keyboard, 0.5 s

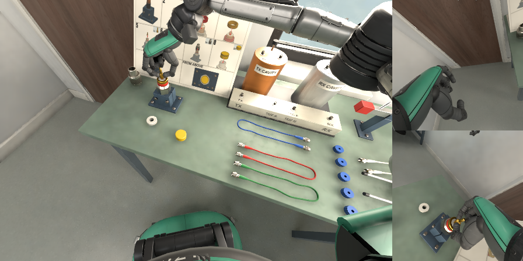R -96 308 392, -3 100 -1, -100 -3 1, 3, tips 18 33 107, 18 58 108, 6 45 62, -10 43 56, -22 42 51. L -523 207 230, 0 100 0, 26 0 -97, 29, tips 16 -16 107, 16 -77 107, 6 -43 74, -10 -40 66, -22 -39 60. Base. Camera 420, 4 84 54, 100 -4 0

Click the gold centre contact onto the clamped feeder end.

R> f5 j1 x3 thumb 0 2 0 index 0 -1 -1 middle 0 0 1
